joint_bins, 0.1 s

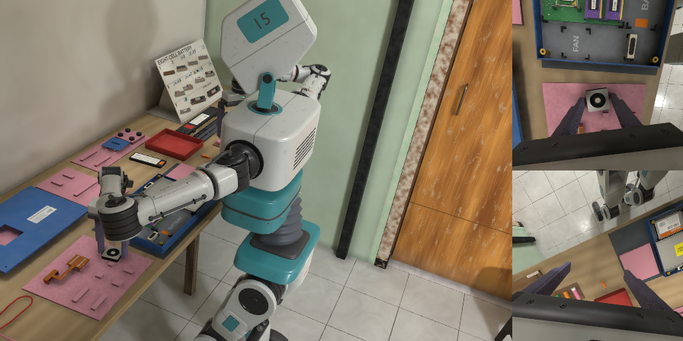R joints 96 88 -86 133 -83 98 -102, 304 -355 175, 0 0 -100, 55 83 0, 128. L joints 78 67 -97 118 -103 77 -25, 379 301 22, 0 1 -100, -98 -21 0, 63. Torso joints 363. Base. Camera -409 1313 1094, 29 -81 -51, -91 -40 12

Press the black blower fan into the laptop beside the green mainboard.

128 128 128 128 128 128 128 255 128 128 128 128 128 128 128 81 128 128 128 128
